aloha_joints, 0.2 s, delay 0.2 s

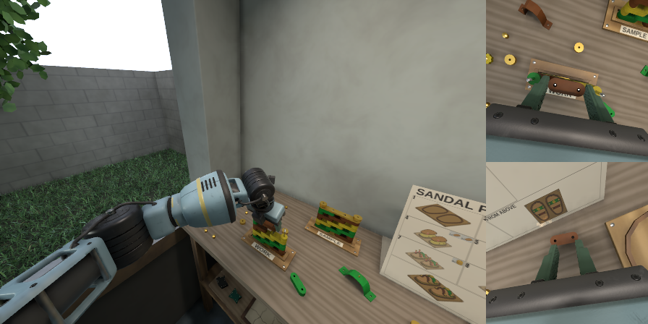R joints 140 109 -124 117 -121 72 57, 357 -600 66, 30 -27 -92, -67 -75 0, 29. L joints 102 12 -76 78 -117 79 33, 615 -6 122, 33 -20 -92, -51 -86 1, 58. Torso joints 426. Base. Camera 195 15 547, 89 15 -43, 16 -99 0
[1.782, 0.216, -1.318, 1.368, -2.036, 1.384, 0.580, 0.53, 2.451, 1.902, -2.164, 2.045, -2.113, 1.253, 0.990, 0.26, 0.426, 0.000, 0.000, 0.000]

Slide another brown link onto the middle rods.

[1.752, 0.219, -1.334, 1.363, -2.058, 1.354, 0.580, 0.44, 2.437, 1.863, -2.210, 2.015, -2.130, 1.201, 1.035, 0.67, 0.426, 0.000, 0.000, 0.000]
